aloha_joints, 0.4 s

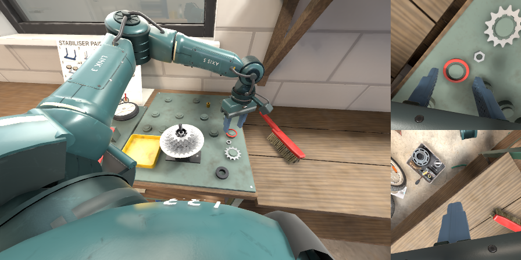R joints 134 62 -109 117 -63 99 -127, 361 -268 194, 0 0 -100, 0 100 0, 0. L joints 110 29 -114 95 -73 76 -64, 479 122 47, 0 1 -100, -83 55 1, 54. Torso joints 291. Base. Head 33 45. Camera 97 45 391, 59 39 -71, 55 -84 0
[1.927, 0.504, -1.994, 1.650, -1.271, 1.320, -1.114, 0.49, 2.340, 1.082, -1.900, 2.035, -1.099, 1.736, -2.211, 0.00, 0.291, 0.000, 0.000, 0.000, 0.580, 0.786]

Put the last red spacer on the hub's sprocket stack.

[1.900, 0.502, -2.005, 1.652, -1.296, 1.294, -1.106, 0.49, 2.340, 1.082, -1.900, 2.036, -1.099, 1.736, -2.211, 0.00, 0.291, 0.000, 0.000, 0.000, 0.577, 0.786]
